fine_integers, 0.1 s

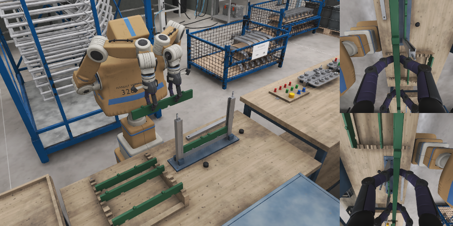R 395 -66 1128, 0 0 -100, -100 0 0, 6, tips 0 -12 145, 0 11 146. L 395 66 1128, 0 0 -100, 100 -1 0, 6, tips 0 12 145, 0 -10 146. Base. Camera 1295 -489 1779, -71 41 -57, 53 85 -5
39465,-6559,112784,-22161,22259,-21,592,0,-1195,14543,0,1056,14635,39529,6611,112819,-22286,-22121,-39,591,0,1225,14545,0,-1027,14638,0,0,0

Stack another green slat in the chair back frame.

39548,-6413,112791,-22169,22272,-22,0,0,463,13769,0,-1381,13283,39602,6719,112807,-22294,-22121,-15,0,0,-422,13793,0,1549,13353,1251,5868,14
